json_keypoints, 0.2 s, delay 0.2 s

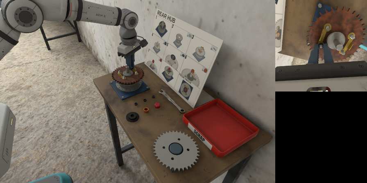R 730 162 95, -1 0 -100, -85 -53 1, 12. Base. Camera 498 -594 605, 25 72 -65, 93 -36 -4
{"arm": {"points": [731.4, 162.5, 215.4, 743.9, 170.9, 95.3, 717.0, 154.0, 95.5]}, "base": [0.0, 0.0, 0.000]}

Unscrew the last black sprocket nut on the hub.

{"arm": {"points": [729.2, 158.6, 216.1, 729.5, 168.5, 96.1, 727.8, 148.3, 96.1]}, "base": [-0.1, 0.0, 0.000]}
